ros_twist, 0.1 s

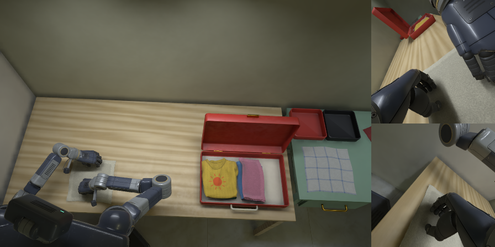R 314 43 800, 1 0 -100, 9 100 0, 32, tips 15 24 124, 21 70 125, 4 71 125, -13 71 122, -27 73 109. L 475 44 800, 0 0 -100, -5 100 0, 32, tips 15 -23 124, 21 -70 126, 4 -70 125, -13 -71 122, -27 -73 109. Base. Camera -108 -444 2450, 46 -2 -89, 0 -100 3

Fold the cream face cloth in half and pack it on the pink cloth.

right_twist: {linear: {x: 0.004, y: 0.003, z: -0.015}, angular: {x: 0.00, y: 0.00, z: 0.00}}
right_gripper: {position: 0.032}
right_thumb: {thumb_x: 0.000, thumb_y: 0.000, thumb_z: 0.000}
right_index: {index_x: 0.000, index_y: 0.000, index_z: 0.000}
right_middle: {middle_x: 0.000, middle_y: 0.000, middle_z: 0.000}
right_ring: {ring_x: 0.000, ring_y: 0.000, ring_z: 0.000}
right_little: {little_x: 0.000, little_y: 0.000, little_z: 0.000}
left_twist: {linear: {x: 0.001, y: 0.002, z: -0.014}, angular: {x: 0.00, y: 0.00, z: 0.00}}
left_gripper: {position: 0.032}
left_thumb: {thumb_x: 0.000, thumb_y: 0.000, thumb_z: 0.000}
left_index: {index_x: 0.000, index_y: 0.000, index_z: 0.000}
left_middle: {middle_x: 0.000, middle_y: 0.000, middle_z: 0.000}
left_ring: {ring_x: 0.000, ring_y: 0.000, ring_z: 0.000}
left_little: {little_x: 0.000, little_y: 0.000, little_z: 0.000}
cmd_vel: {linear: {x: 0.000, y: 0.000}, angular: {z: 0.00}}
